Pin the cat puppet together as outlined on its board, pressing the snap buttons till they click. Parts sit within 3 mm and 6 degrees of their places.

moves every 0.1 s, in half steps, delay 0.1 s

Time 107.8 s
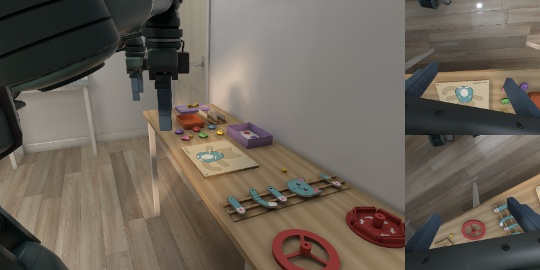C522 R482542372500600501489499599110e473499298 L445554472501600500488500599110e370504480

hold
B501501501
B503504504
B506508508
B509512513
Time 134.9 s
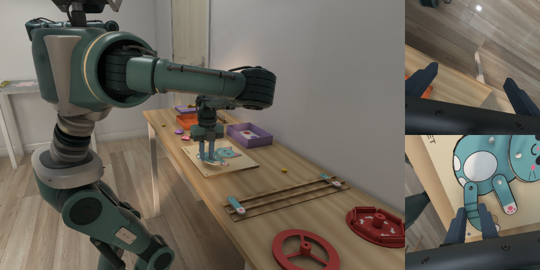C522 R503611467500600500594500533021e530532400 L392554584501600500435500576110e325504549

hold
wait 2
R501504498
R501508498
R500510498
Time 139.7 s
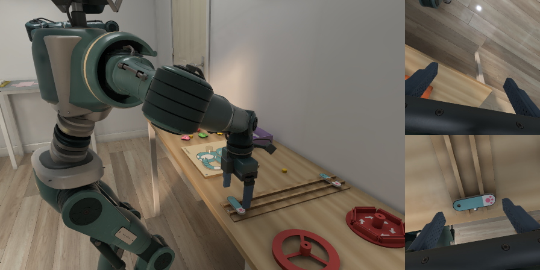C522 R524609404499600500540500408095e492525343 L392554584501600500435500576110e325504549

R500500500e500500498
Re500500498
hold
hold
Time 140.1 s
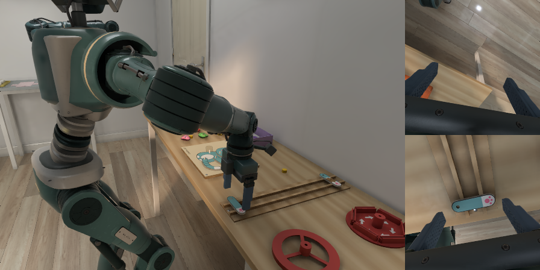C522 R524609404499600500539500408095e491525342 L392554584501600500435500576110e325504549

R502506500
R502514500
R502520500
R502524500
R501522498
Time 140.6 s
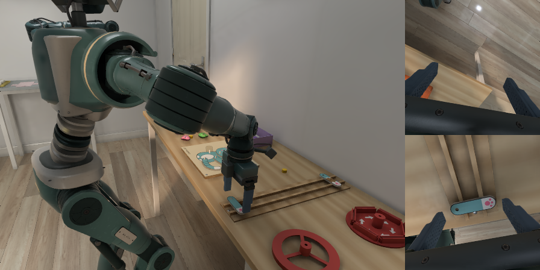C522 R524612404499600500539501408095e493525343 L392554584501600500435500576110e325504549

R500516498
R500508500
hold
hold
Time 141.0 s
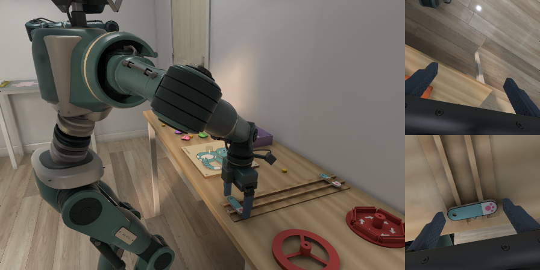C522 R525615403499600500539501408095e494525344 L392554584501600500435500576110e325504549

R500500500500500498481
hold
hold
hold
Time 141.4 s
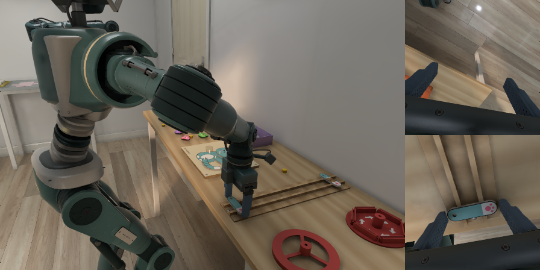C522 R525615403500600500539500408082e494525344 L392554584501600500435500576110e325504549

hold
hold
R500500500500500500496
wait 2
R500484500
R499470502500496502500
R498464507500484500500
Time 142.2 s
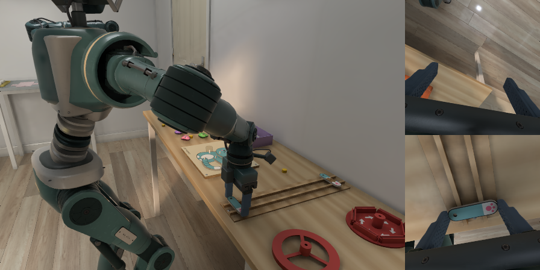C522 R525614403500600500539500408080e494525344 L392554584501600500435500576110e325504549

R498462511500474500500
R497464521500468500500
R494466534500464500500
R494474543500462500500
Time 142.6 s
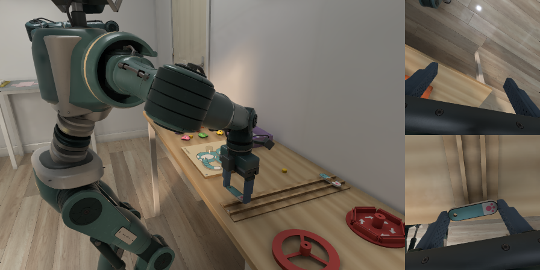C522 R524606406500600500554500416080e492524343 L392554584501600500435500576110e325504549

R492482545500462500500
R491488547500462500500
R491494549500464500500
R491498549500464502500
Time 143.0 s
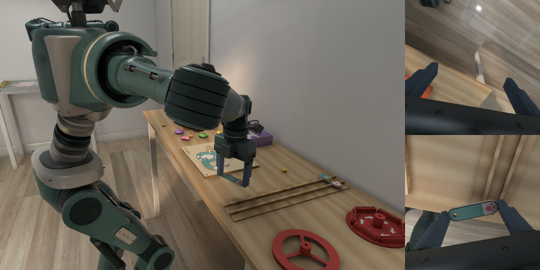C522 R522601416500600500577500436080e499525347 L392554584501600500435500576110e325504549

R493500549500462500500
R493500549500462500500
R491500549502464500500
R491500549502464500500
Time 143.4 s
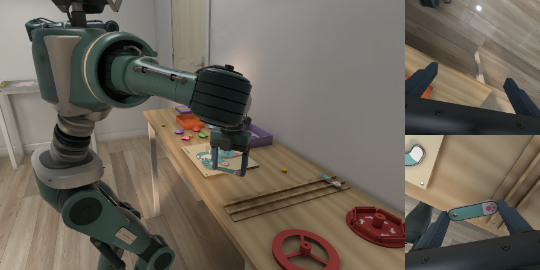C522 R520601427500600499592500460080e509527355 L392554584501600500435500576110e325504549

R491500549500462500500e542500545
R491500549500462500500
R494498551500464500500
R491500549500464500500
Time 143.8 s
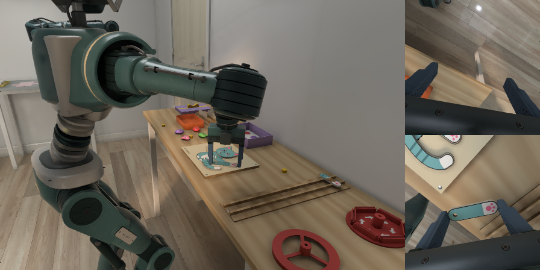C522 R518601438500600500599500488080e517527365 L392554584501600500435500576110e325504549

R491500549500462500500
R493500549500462500500
R493500549500464500500
R491500549502464500500
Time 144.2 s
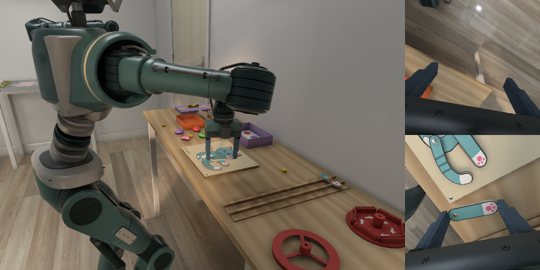C522 R516601451500600499598500520080e525528380 L392554584501600500435500576110e325504549

R491500549502462500500
R493500549500462500500
R491498549500464500500e517494554
R492498551500464500500
